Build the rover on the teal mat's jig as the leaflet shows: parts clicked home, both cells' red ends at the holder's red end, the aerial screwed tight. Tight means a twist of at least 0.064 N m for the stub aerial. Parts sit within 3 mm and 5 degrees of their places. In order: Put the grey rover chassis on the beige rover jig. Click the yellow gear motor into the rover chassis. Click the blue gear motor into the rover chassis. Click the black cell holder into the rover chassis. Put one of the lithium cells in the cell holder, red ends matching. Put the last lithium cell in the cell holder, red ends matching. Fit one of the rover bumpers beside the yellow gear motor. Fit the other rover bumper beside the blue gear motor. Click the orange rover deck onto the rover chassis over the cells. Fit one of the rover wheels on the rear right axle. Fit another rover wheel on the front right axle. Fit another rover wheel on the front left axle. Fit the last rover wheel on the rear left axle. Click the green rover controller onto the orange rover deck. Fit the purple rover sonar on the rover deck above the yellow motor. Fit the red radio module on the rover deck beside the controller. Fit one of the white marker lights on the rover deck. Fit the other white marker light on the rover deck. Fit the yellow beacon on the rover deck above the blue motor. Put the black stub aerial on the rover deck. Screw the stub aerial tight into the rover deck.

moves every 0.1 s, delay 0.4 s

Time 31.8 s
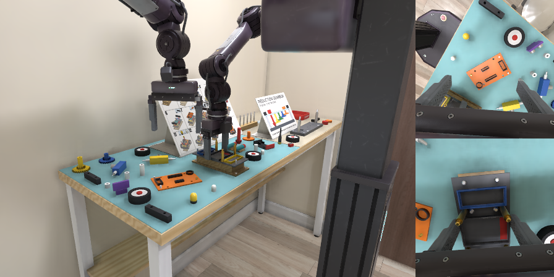C517 R510583469500600500564500577083e544471519 L481549424500600500402500517110e453459360

R502499500 L501499500500500500468
R502494500 L499501505500505500500
R501487500 L496505513500512500500e495496516
R501480500 L493508521500523501500e493494526
R501474501 L489510528500533501500e493499529
R504470503 L488512530500540500500e495501531
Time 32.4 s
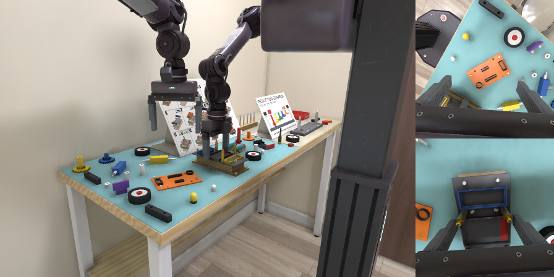C517 R510583469500600500564500577093e544471519 L481549424500600500402500517110e453459360

R509469506 L489511528500543500500e496500528
R519470514 L489509526501544501500e498500526
R529473524 L491510524500544500500e499500527
R537476531 L492509524500544500500e500500527
R542478535 L492509523501544500500e501502523
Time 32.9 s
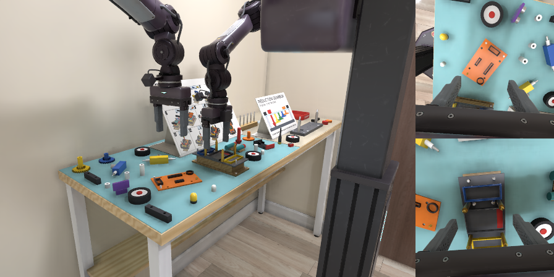C517 R510572469500600500564500577093e545464522 L476554436501600499422501562078e450458373

R543478535 L491509523501544501500e502503523
R542478535 L491509522500544501500e502500524
R540480533 L491510522500544500500e503497526
R538482530499500499500 L490510523500544500500
R533486526e556492504 L489511524501544500500
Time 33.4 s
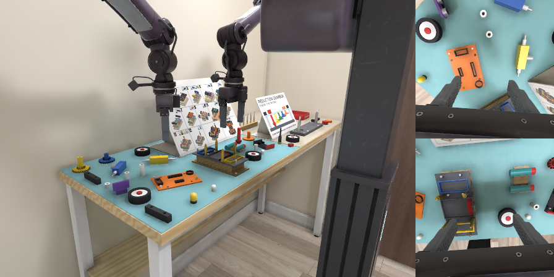C517 R526557483499600500564500577093e563453536 L470560450501600500494500600078e450458387

R527493522e545496500 L489515524501544500500
R519501515e531501499 L489518523501541500500
R511508508e514508499 L490521521500537500500
R504508504e505508500 L493520515500528500500
R501504501 L496517507501517500500
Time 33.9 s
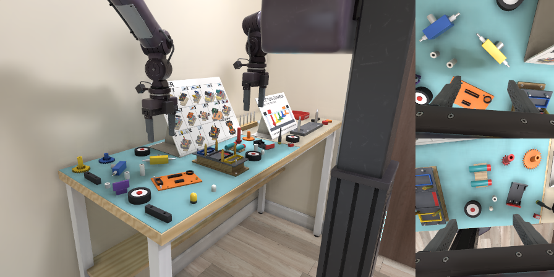C517 R547547500499600499564501577093e598446544 L465566463500600499570500571078e452457401

L499510501501508500500
L500504498501503501500
hold
hold
hold
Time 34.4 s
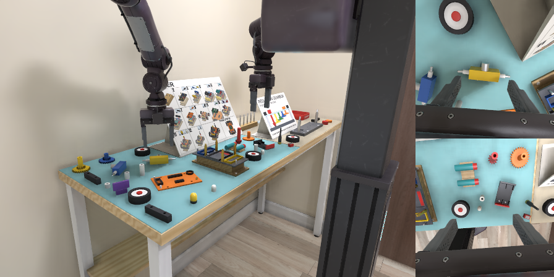C517 R553549506500600499564501577093e608448543 L460577473500600499598500519078e457460415

hold
hold
R500499498 L500499498
hold
R500499498 L500500498
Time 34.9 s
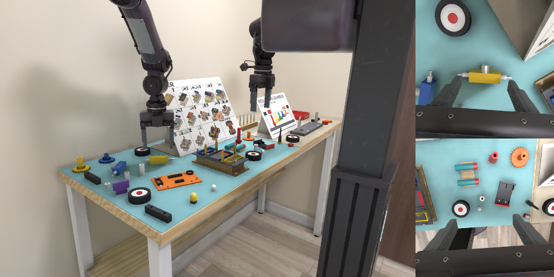C517 R553549505500600499564501577093e608448543 L460578473499600500599501517078e458461415

R500500498
hold
L500501498500500500495
R500499499 L501508496500499499500
L502515495500498499500
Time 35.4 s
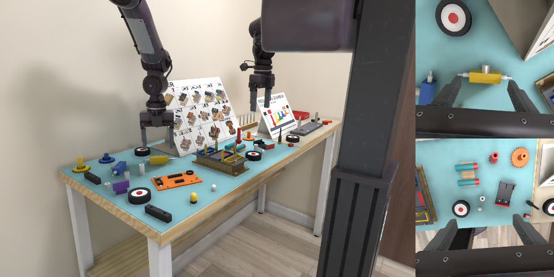C517 R553549505500600499564501577093e607448543 L460578473499600500599500517078e457461415

L501517496500499500505
L501515498
L500509499
L500505499500500500479
L500502499
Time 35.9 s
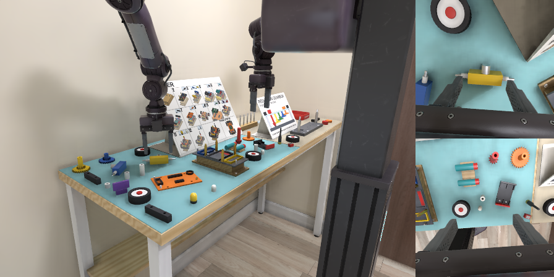C517 R552549505500600499564501577093e607448543 L460583472501600500598500519073e458463415

hold
hold
hold
hold
L500497498
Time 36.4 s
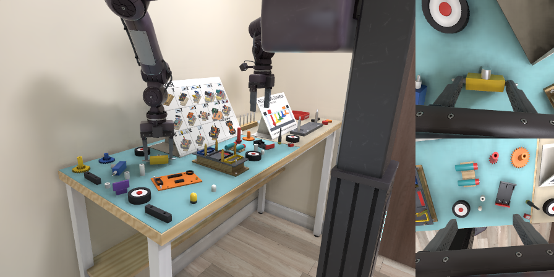C517 R552549505500600499564501577093e607448543 L460587472500600500598500518073e459467416

L500490498
L501481499
L502471499500498500500
L507465498500496500500
L521463494500492500500
